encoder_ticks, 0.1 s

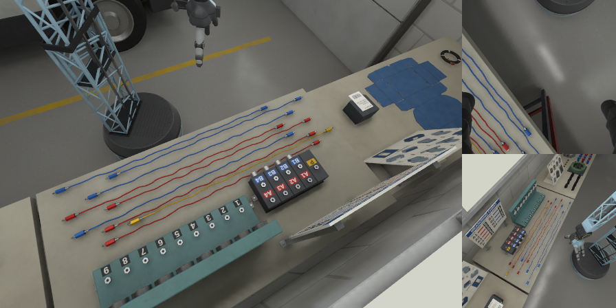R joints 22 43 4 119 -8 18 -101, 582 -180 302, 0 0 -100, 0 100 0, 152, tips 0 -93 176, 30 119 162, 0 90 178, -30 125 157. Torso joints 907. Base. Camera 745 -946 907, 0 45 -89, 99 12 6
2300,2535,2090,3407,1953,2253,893,152,0,-93,176,30,119,162,0,90,178,-30,125,157,907,0,0,2048

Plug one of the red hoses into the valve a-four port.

2303,2537,2091,3404,1953,2255,891,152,0,-92,176,30,124,157,0,90,178,-30,125,157,907,4,0,2044
